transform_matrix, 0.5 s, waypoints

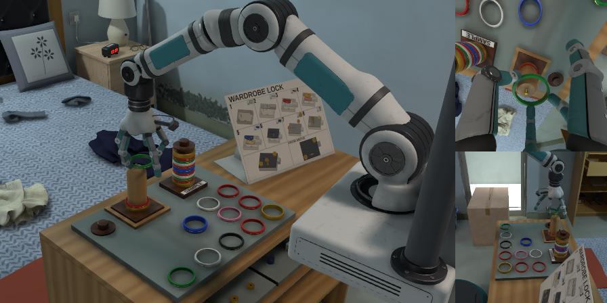R 727 8 203, -1 0 -100, 62 79 0, 65, tips 0 -40 146, 91 -30 145, 24 33 146, -24 32 146, -91 -30 145. Base. Camera -166 942 908, 49 -74 -47, -82 -57 5
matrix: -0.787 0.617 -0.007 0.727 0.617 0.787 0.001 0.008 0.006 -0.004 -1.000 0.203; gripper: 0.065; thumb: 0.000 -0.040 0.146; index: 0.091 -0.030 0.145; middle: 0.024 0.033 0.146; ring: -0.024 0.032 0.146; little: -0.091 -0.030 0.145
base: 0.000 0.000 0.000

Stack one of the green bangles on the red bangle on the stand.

matrix: -0.787 0.617 -0.002 0.749 0.617 0.787 0.000 0.002 0.001 -0.002 -1.000 0.193; gripper: 0.050; thumb: 0.000 -0.032 0.144; index: 0.089 -0.029 0.146; middle: 0.021 0.027 0.145; ring: -0.021 0.027 0.144; little: -0.089 -0.029 0.146
